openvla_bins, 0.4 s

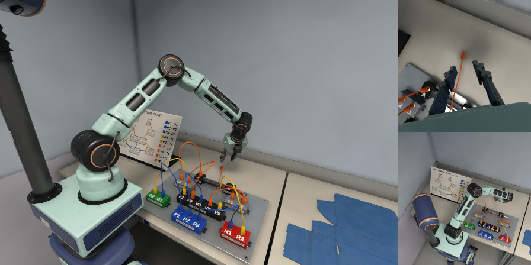R 149 135 994, -11 63 77, 97 -8 21, 46. Base. Camera 617, 2 -92 -39

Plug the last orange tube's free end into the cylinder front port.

114 139 173 156 197 160 86 128 128 128
